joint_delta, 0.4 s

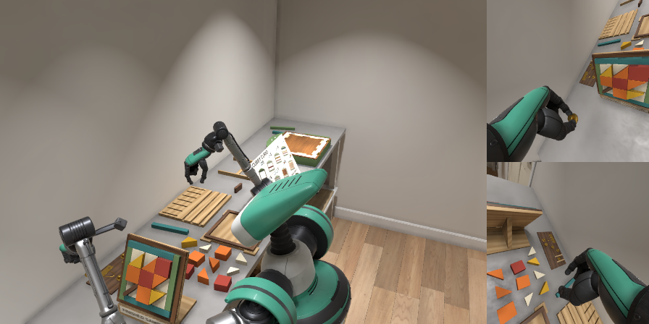R joints 97 41 -25 91 77 -113 4, 530 -242 345, -1 -1 -100, 82 57 -1, 14, tips 15 27 124, 15 67 126, 6 43 74, -10 41 66, -22 39 60. L joints 103 56 -36 85 88 -106 -6, 530 325 349, 0 0 -100, -82 57 0, 2, tips 16 -35 124, 16 -58 126, 7 -45 62, -10 -43 56, -22 -42 51. Torso joints 158. Base. Camera -220 932 1089, 38 -82 -43, -91 -42 0

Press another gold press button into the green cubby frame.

R498502502499501501497501t500500500i500500500m500500500r500500499l500500499 L502497498500498499502498t501489496i502511496m500500500r500500500l500500500 B499540501
